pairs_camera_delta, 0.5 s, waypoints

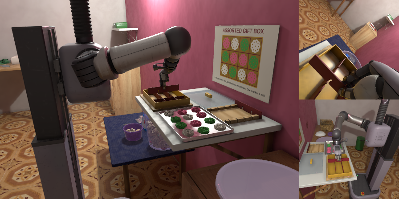R 72 -63 1129, 2 95 33, -25 -31 92, 0, tips 12 33 105, 20 44 106, 5 44 105, -8 35 50. Base. Camera 382, -4 -95 -32

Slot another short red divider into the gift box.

position x=+2 y=+6 z=+3 rotation rx=-0.1 ry=-0.3 rz=+2.6 thumb thumb_x=+0 thumb_y=+7 thumb_z=-2 index index_x=-1 index_y=-4 index_z=-2 middle middle_x=+0 middle_y=-4 middle_z=-2 ring ring_x=+0 ring_y=+0 ring_z=+0 | base forward=+0 left=+0 turn_left=+0.0
